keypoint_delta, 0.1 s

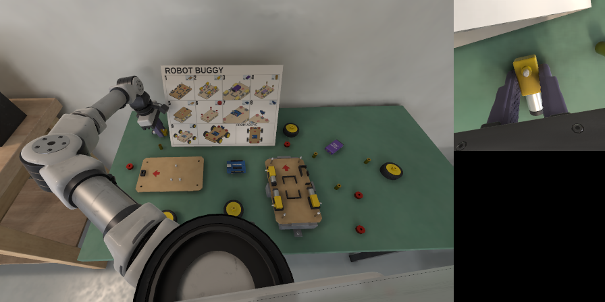R -276 618 545, 19 98 0, -4 0 -100, 22. Base. Head -7 54. Camera 634, 0 81 58, 100 0 0

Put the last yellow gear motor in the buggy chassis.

R500499500499499478501499522
